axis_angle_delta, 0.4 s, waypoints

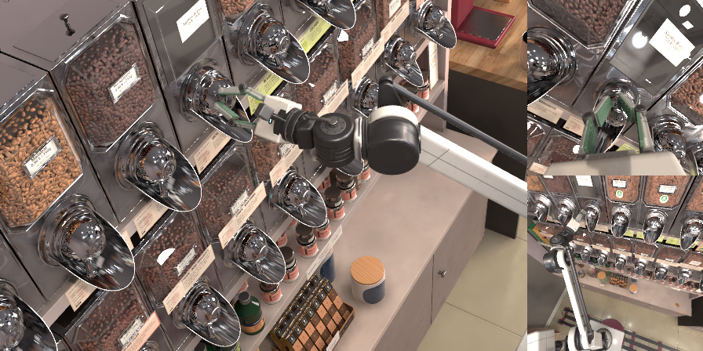R 712 237 1874, 100 1 0, 1 -70 71, 17. Base. Camera -89 1007 2857, 47 -49 -74, -81 -56 -14

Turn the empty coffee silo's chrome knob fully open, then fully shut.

position: 0.1 1.6 -2.6; rotation: -1.00 -0.04 0.02 21.5; gripper: 0.0
base: 0.0 0.0 0.1
